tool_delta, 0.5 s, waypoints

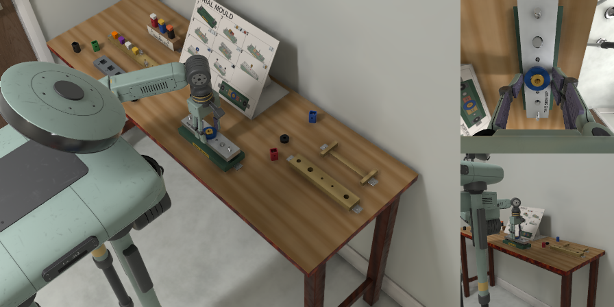R -192 1366 1253, 1 100 0, -75 0 -66, 54. Base. Camera 1437, -7 76 64, 100 9 0

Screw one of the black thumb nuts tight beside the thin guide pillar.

R473506468503504479500 B500500500
